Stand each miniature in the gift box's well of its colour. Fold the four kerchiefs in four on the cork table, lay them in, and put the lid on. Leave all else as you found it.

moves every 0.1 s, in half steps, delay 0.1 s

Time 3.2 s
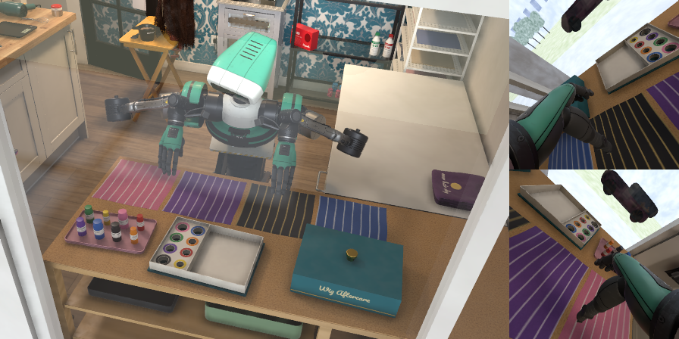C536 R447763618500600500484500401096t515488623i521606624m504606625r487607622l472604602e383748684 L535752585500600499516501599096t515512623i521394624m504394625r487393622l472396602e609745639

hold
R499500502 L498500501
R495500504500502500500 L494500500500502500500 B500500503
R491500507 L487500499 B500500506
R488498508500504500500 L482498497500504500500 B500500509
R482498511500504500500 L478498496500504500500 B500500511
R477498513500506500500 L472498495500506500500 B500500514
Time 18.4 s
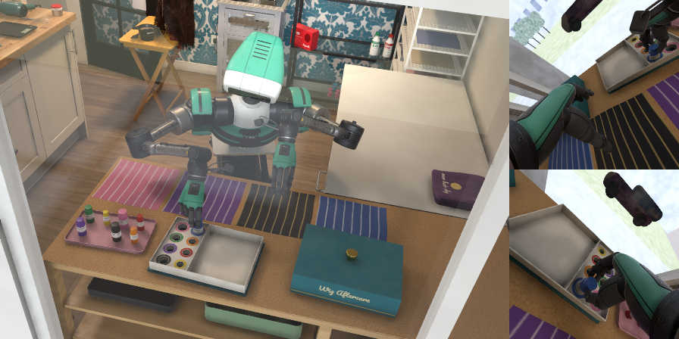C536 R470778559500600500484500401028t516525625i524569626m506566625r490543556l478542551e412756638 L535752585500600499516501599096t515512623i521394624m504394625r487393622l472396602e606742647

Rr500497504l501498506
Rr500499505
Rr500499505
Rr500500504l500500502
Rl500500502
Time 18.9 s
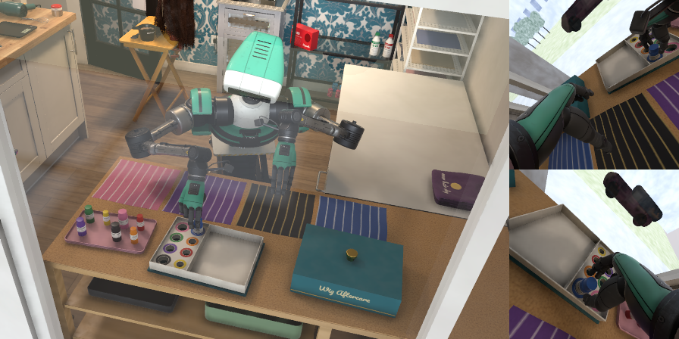C536 R470778559500600500484500401040t515519625i524574626m506574625r490540564l479539558e412756638 L535752585500600499516501599096t515512623i521394624m504394625r487393622l472396602e606742647

hold
Rr500500501
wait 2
R500480500
R496460499
R478444496
R455448494e490476509
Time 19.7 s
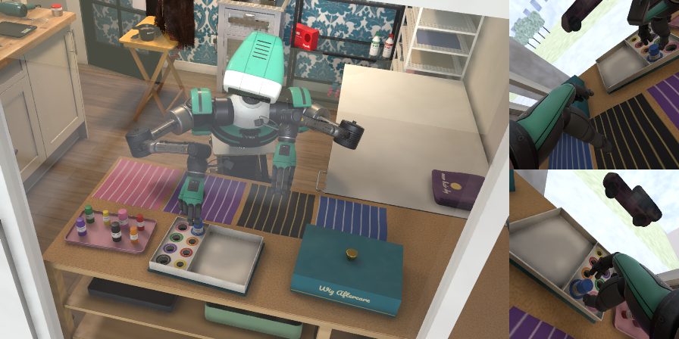C536 R470773559500600500484500401040t515519625i524574626m506574625r490540566l479539559e413755637 L535752585500600499516501599096t515512623i521394624m504394625r487393622l472396602e606742647

R430466488e477482521
R415486484
R408500482
R407500480
R408500482
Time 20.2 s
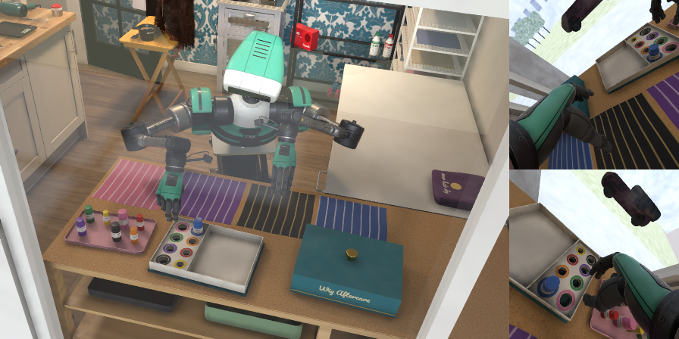C536 R451767555500600500485500401040t515519625i524574626m506574625r490540566l479539559e407752642 L535752585500600499516501599096t515512623i521394624m504394625r487393622l472396602e607742648

R408498484
R406498484
R408500482501502502500
R412510483
R423522484e486500518
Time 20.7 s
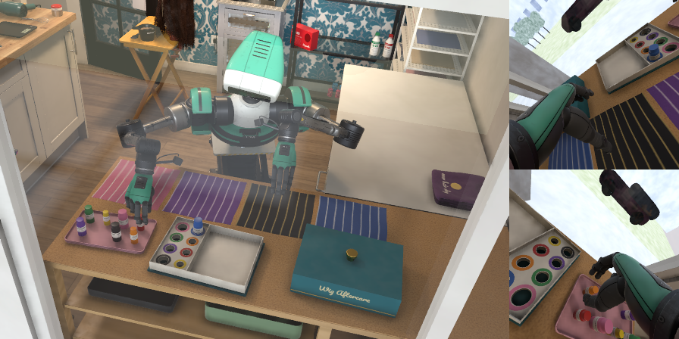C536 R428768550500600501484501401040t515519625i524574626m506574625r490540566l479539559e402752647 L535752585500600499516501599096t515512623i521394624m504394625r487393622l472396602e607742648

R450542491498500501500
R479556498
R496556501
R502540499
R502520499
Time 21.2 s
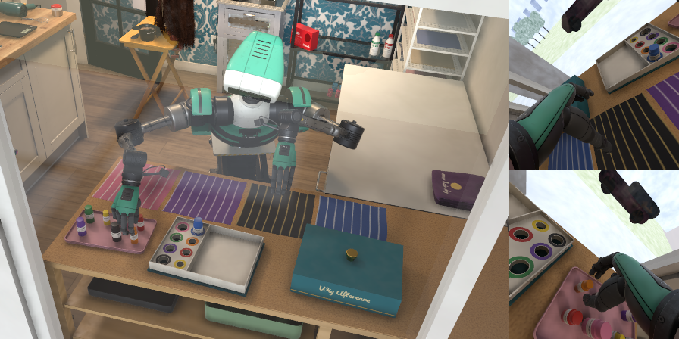C536 R419779549500600500484500401040t515519625i524574626m506574625r490540566l479539559e399755651 L535752585500600499516501599096t515512623i521394624m504394625r487393622l472396602e607742648

hold
R501498502
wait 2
Rt500506500i500494500m500495500
hold
Ri500494500m500495500
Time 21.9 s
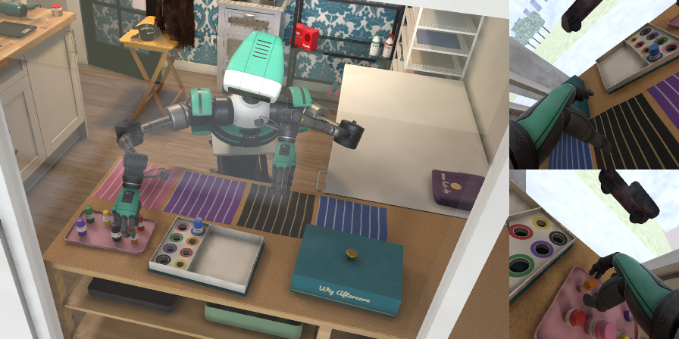C536 R419781549500600500484500401038t516520625i524573626m506573625r490540566l479539559e399755652 L535752585500600499516501599096t515512623i521394624m504394625r487393622l472396602e606742648

Rt499505500i500493500m500495500
Rt499504500i500494500m500495500
Rt500505500i500493500m500495500
Rt500505500i500493500m500495500
Rt500505500i500493500m500495500
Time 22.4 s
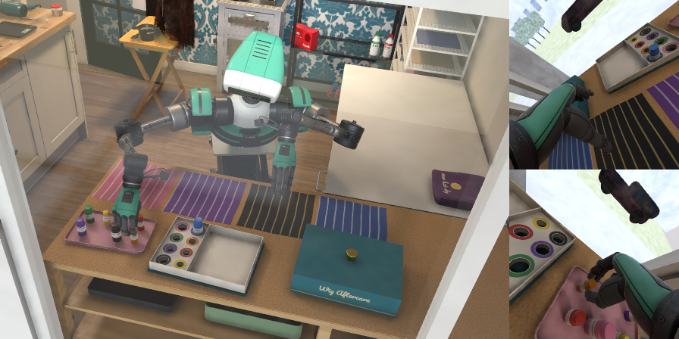C536 R419781549500600500484500401020t515528625i524562626m506564625r490540566l479539559e399755652 L535752585500600499516501599096t515512623i521394624m504394625r487393622l472396602e607742648

Rt500500499i499498499m500495500
Rm500495500
Rm500494500
Rt501505499i500496499m500499499
Rt501511498i500494499m500499498r500500498l500500499
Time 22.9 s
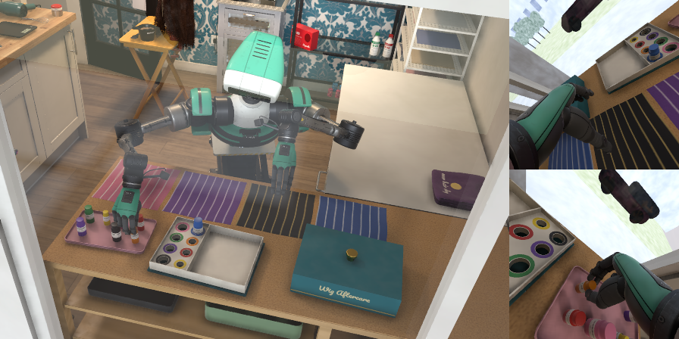C536 R420781549500600500484500401015t515528624i524559625m506557626r490540566l479539559e399755652 L535752585500600499516501599096t515512623i521394624m504394625r487393622l472396602e607742648

Rt501513498i499494499m500498498r500500497l501500497
Rm500496498
Ri498493497r500500497l501501497
Rt501510497r500500497
Ri499492497l500500498
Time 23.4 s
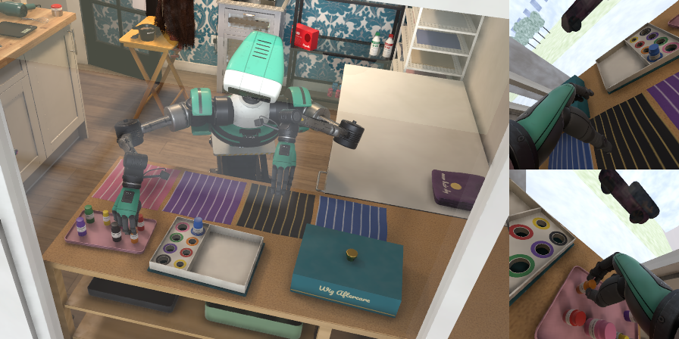C536 R420781549500600500484500401012t515531625i524559626m506558625r490540563l479539556e399755652 L535752585500600499516501599096t515512623i521394624m504394625r487393622l472396602e607742648

Rt501511497r500500497l500500498
R500496500m500495498l500500498
R500478500t501512497r500501497l500501498
R500456500l500501498
R500432500r500501498
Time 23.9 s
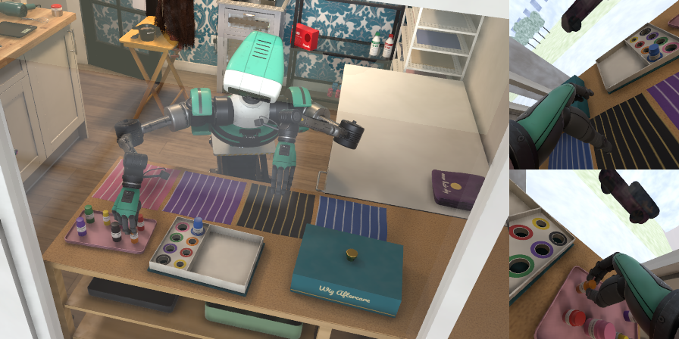C536 R419779549500600500484500401012t514531624i525558625m506558625r490540559l479540553e399755652 L535752585500600499516501599096t515512623i521394624m504394625r487393622l472396602e607742648

R502418501r500501499l500501499
R515412500l500501499
R531422500
R557450497t502513496r499501499e525480472
R580478496e524486475
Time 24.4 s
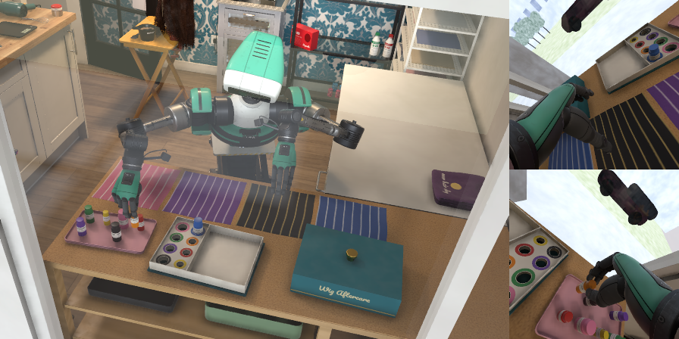C536 R422761549500600500484500401012t514531624i525558625m506558625r490541557l478542551e403750646 L535752585500600499516501599096t515512623i521394624m504394625r487393622l472396602e606742648

R592496495e527492472
R594500495e529494471
R594498495t503513496i497491497m500494497r500501500e533494470
R593498497e537498469
R593498497e541498468
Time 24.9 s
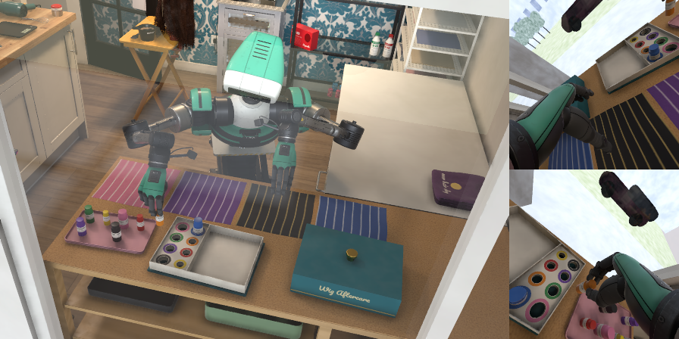C536 R444758547500600500484500401012t514531624i525558626m506558625r490542556l478542551e410748639 L535752585500600499516501599096t515512623i521394624m504394625r487393622l472396602e606742647

R591504498e541498470
R582522496
R567540496
R539558498
R515562500
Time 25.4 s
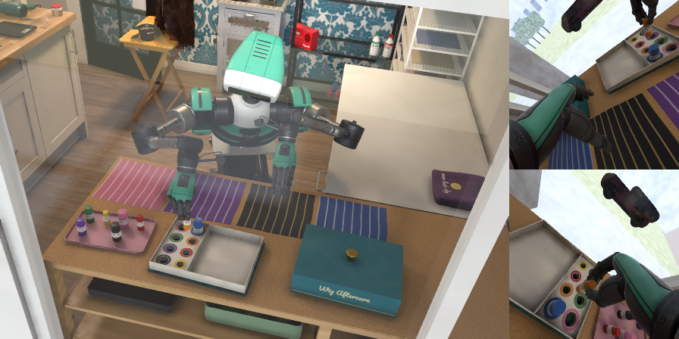C536 R465762546499600500484500401012t515531624i524558626m507557625r490543556l478542551e420749632 L535752585500600499516501599096t515512623i521394624m504394625r487393622l472396602e607742648

R501554502499500498500
R499538502
R500520500
hold
hold
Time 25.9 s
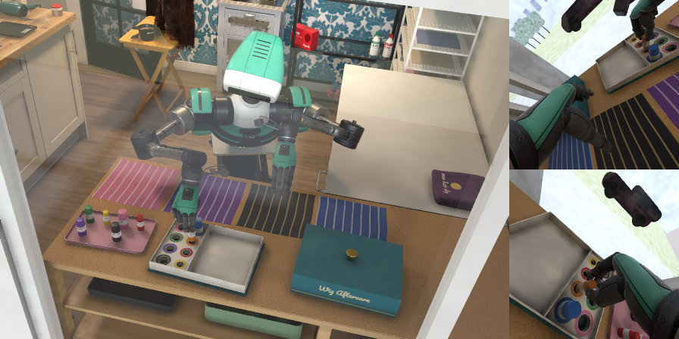C536 R467774546500600500484500401012t515531624i524558626m507557625r490543556l478542551e418754633 L535752585500600499516501599096t515512623i521394624m504394625r487393622l472396602e607742648

hold
R502498501
R502500501
R502506501
R500512500
R500516500
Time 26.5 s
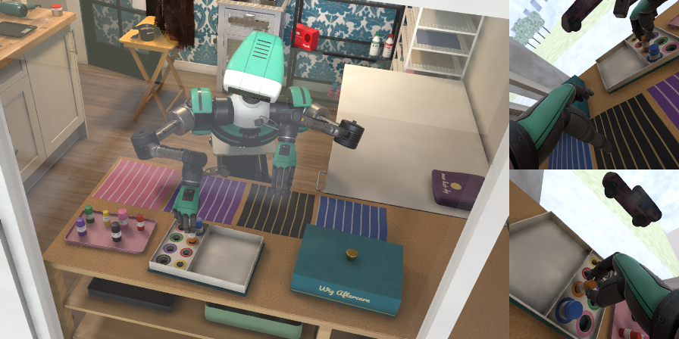C536 R467774546500600500484500401012t515531624i524558626m507557625r490543556l478542551e418754633 L535752585500600499516501599096t515512623i521394624m504394625r487393622l472396602e607742648

R500516500
R501516502
R501516502
R501512502t501514496i499491497m499495498
R500508500
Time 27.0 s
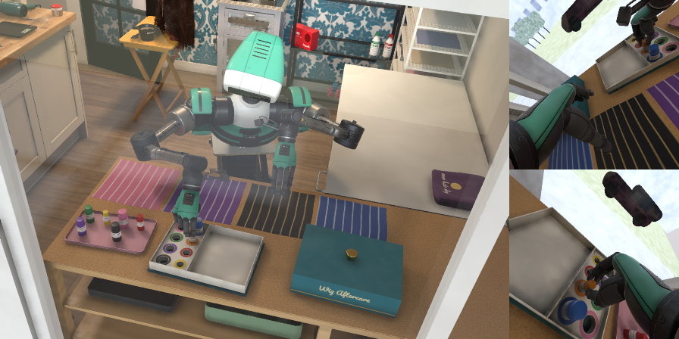C536 R467779546500600500484500401012t515531624i524558626m507557625r490543556l478542551e418756634 L535752585500600499516501599096t515512623i521394624m504394625r487393622l472396602e607742648

hold
hold
R501500502
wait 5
R500502500
hold
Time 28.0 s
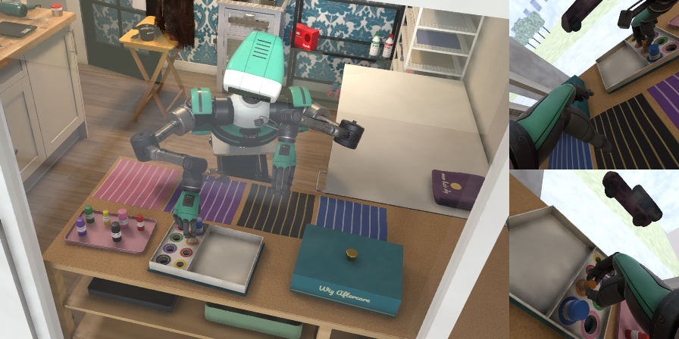C536 R467780546500600500484500401011t514531624i525558626m506558625r490543556l478542551e417756634 L535752585500600499516501599096t515512623i521394624m504394625r487393622l472396602e607742648

hold
Rt502511497i498494498m500496499
Rt501504499i499498499m500499499
Rt500499500i500501500m500501500
Rt500499500i500501500m500501500
Rt500498500i500502500m500502500
Rt500498500i500502500m500503500
Rt500494500i500507500m500508500r500499501l500499501
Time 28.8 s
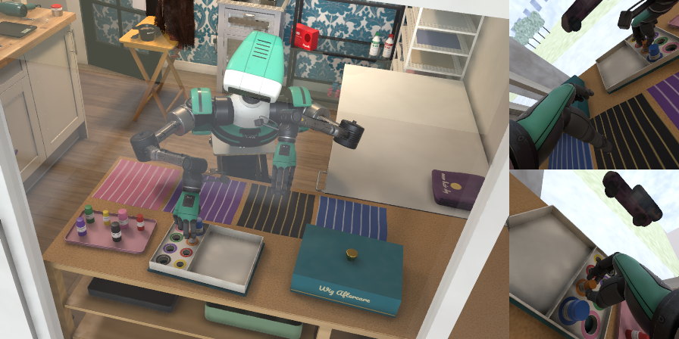C536 R467780546500600500484500401016t514529624i525560626m506560625r490543556l478542551e418757634 L535752585500600499516501599096t515512623i521394624m504394625r487393622l472396602e607742648

Ri500508500m500508500r500498504l500500503
Rt501498500i499506500r500499503l500499504
Rr500499507l501497504
Rr500499505l501498505
Rr500499505
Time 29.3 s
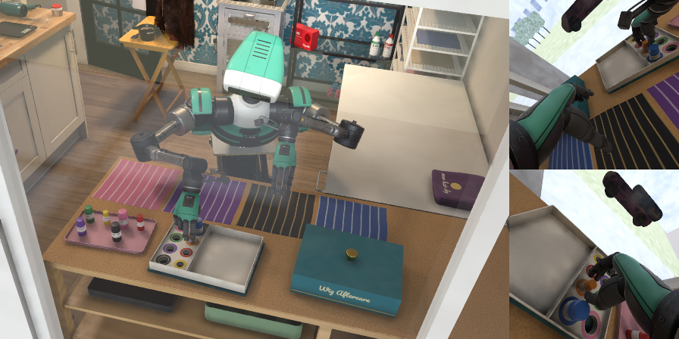C536 R467780546500600500484500401028t515525624i524568626m506568625r490541562l478539556e417757634 L535752585500600499516501599096t515512623i521394624m504394625r487393622l472396602e607742648

Rr500500502
Rr500500502l500500501
Rr500500501
hold
R501488502t500497500i500503499m500503500l501500501
R501470502e501482498
R493448504t500498500i500502500
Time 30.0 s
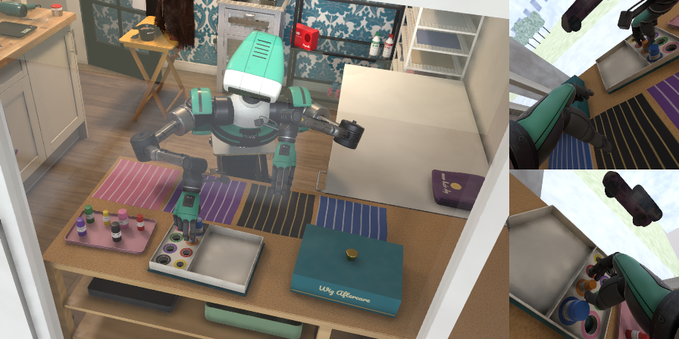C536 R467780546500600500484500401029t515525624i524569625m506569625r490540566l478539559e418756634 L535752585500600499516501599096t515512623i521394624m504394625r487393622l472396602e607742648

R479434508
R457442518
R435468526
R420492533
R414500534
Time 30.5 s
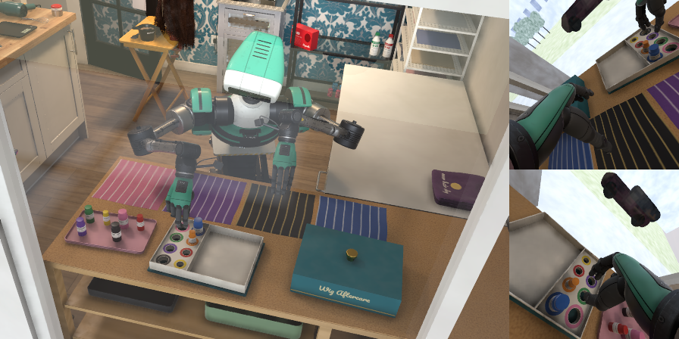C536 R460767549500600500484500401034t515523624i524571625m506571625r490540566l479539560e414752636 L535752585500600499516501599096t515512623i521394624m504394625r487393622l472396602e607742647

R415498536
R415498536
R415498536
R414500534e456492560
R418506533
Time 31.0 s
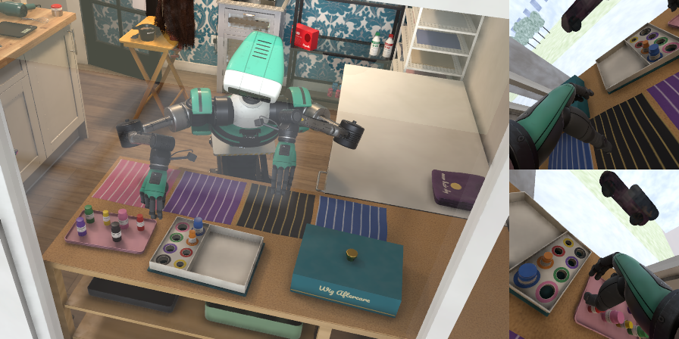C536 R438768558500600500484500401033t515523624i524571625m506571625r490540566l479539560e400753650 L535752585500600499516501599096t515512623i521394624m504394625r487393622l472396602e607742647

R422516532
R441536527
R468552513
R493558504
R500548500
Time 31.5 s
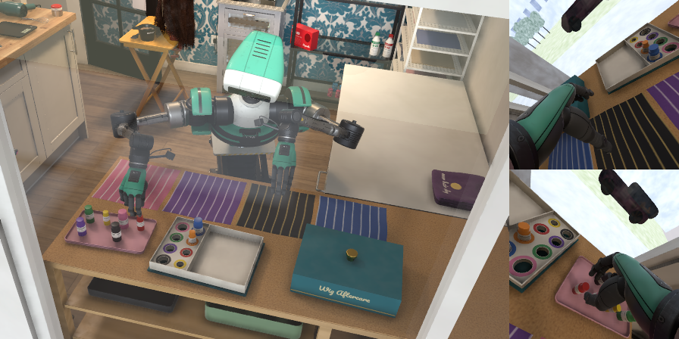C536 R422774565500600500484500401033t515523624i524571625m506571625r490540566l479539560e392753663 L535752585500600499516501599096t515512623i521394624m504394625r487393622l472396602e607742648

R502528501
R500512500
hold
hold
hold
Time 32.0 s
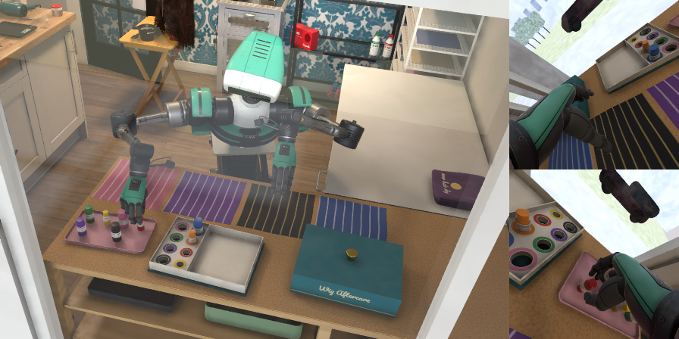C536 R422781564500600500484500401033t515523624i524571625m506571625r490540566l479539560e392753665 L535752585500600499516501599096t515512623i521394624m504394625r487393622l472396602e607742648

Rt500505500i500495500m500496500
R501498502
Rt500505500i500494500m500496500
Rt500504500i500494500m500495500
Rt500504500i500494500
Rt500504500i500494500m500495500
